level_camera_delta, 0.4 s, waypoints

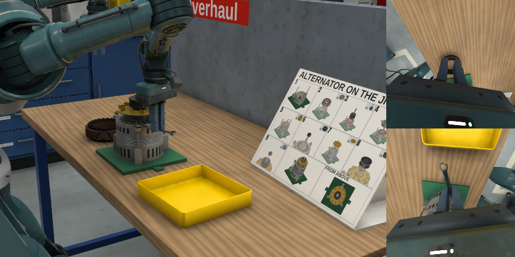R -92 412 1275, 0 100 0, -61 0 -79, 9. L -315 291 1719, -1 100 -1, 100 1 3, 14. Base. Camera 547, 0 31 95, 100 -1 0

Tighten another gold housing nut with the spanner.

R475500480499554501491 L500500500 B500500500
